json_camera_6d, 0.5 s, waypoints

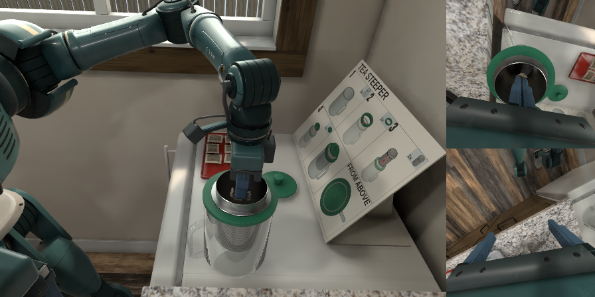R -191 206 284, -4 79 61, 29 -57 77, 110. L 33 75 571, -4 80 60, 3 -60 80, 2. Base. Camera 592, 4 -79 -61
{"right": {"position": [-0.191, 0.206, 0.284], "rotation": [-0.958, -0.201, 0.206, 0.286, -0.573, 0.768], "gripper": 0.110}, "left": {"position": [0.033, 0.075, 0.571], "rotation": [-0.999, -0.053, 0.001, 0.032, -0.600, 0.799], "gripper": 0.002}, "base": [0.000, 0.000, 0.000]}

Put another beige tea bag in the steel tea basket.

{"right": {"position": [-0.191, 0.206, 0.283], "rotation": [-0.958, -0.200, 0.207, 0.286, -0.573, 0.768], "gripper": 0.110}, "left": {"position": [0.032, 0.094, 0.585], "rotation": [-0.999, -0.052, 0.003, 0.034, -0.599, 0.800], "gripper": 0.026}, "base": [0.000, 0.000, 0.000]}
